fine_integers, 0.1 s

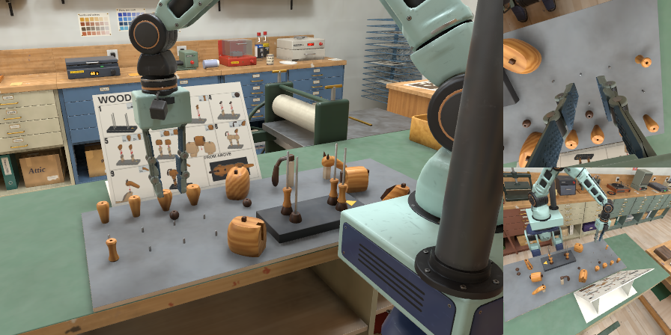R 405 345 157, 0 -1 -100, 0 100 -1, 33. Base. Camera -340 495 479, 85 -37 -37, -41 -91 -2
40540,34462,15670,61,-31384,123,3254,0,0,0

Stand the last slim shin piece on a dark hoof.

41077,39278,14070,67,-31443,-22,3254,11,-1,0
